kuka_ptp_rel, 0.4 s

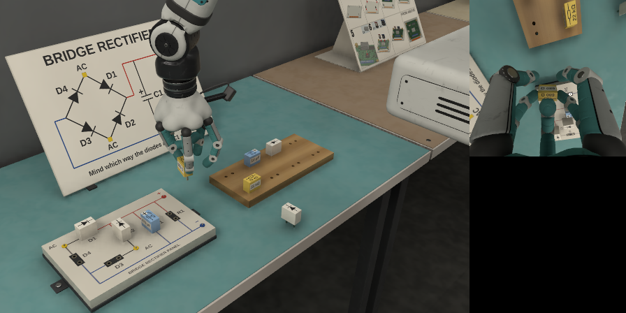R joints -27 57 94 -6 31 -80, 549 240 106, 0 -6 -100, -37 93 -5, 38, tips 0 -37 146, 35 -11 147, 13 19 148, 12 -17 93, -22 -8 148. Torso joints 863. Camera -124 735 632, 62 -58 -53, -67 -74 1

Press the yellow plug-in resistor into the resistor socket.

PTP_REL {A1 -7.05, A2 3.60, A3 -2.21, A4 -0.21, A5 -1.00, A6 -5.20}
GRIP(23.7)
